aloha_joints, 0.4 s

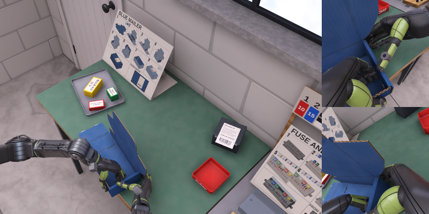R joints 30 40 -42 100 71 -36 64, 513 -60 916, -6 92 -38, 97 -4 -25, 92, tips 17 -7 125, 21 99 125, 4 101 125, -13 102 121, -28 99 105. L joints 40 20 -50 103 44 -78 51, 446 -26 879, -29 -36 -89, -94 29 19, 41, tips 15 -19 124, 21 -74 125, 4 -76 125, -12 -73 121, -28 -78 109. Torso joints 434. Base. Camera 236 -542 2012, 43 47 -77, 74 -67 0
[0.707, 0.349, -0.878, 1.804, 0.767, -1.353, 0.894, 0.43, 0.015, -0.019, 0.124, 0.021, -0.074, 0.125, 0.004, -0.076, 0.125, -0.012, -0.073, 0.121, -0.028, -0.078, 0.109, 0.531, 0.696, -0.741, 1.744, 1.234, -0.632, 1.114, 0.96, 0.017, -0.007, 0.125, 0.021, 0.099, 0.125, 0.004, 0.101, 0.125, -0.013, 0.102, 0.121, -0.028, 0.099, 0.105, 0.434, 0.000, 0.000, 0.000]

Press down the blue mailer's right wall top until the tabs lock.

[0.696, 0.345, -0.881, 1.779, 0.781, -1.341, 0.882, 0.43, 0.014, -0.022, 0.124, 0.023, -0.081, 0.125, 0.004, -0.076, 0.125, -0.016, -0.084, 0.124, -0.028, -0.078, 0.109, 0.482, 0.687, -0.746, 1.760, 1.137, -0.534, 1.077, 0.81, 0.013, -0.006, 0.124, 0.021, 0.100, 0.125, 0.005, 0.095, 0.125, -0.013, 0.097, 0.122, -0.028, 0.100, 0.105, 0.434, 0.000, 0.000, 0.000]
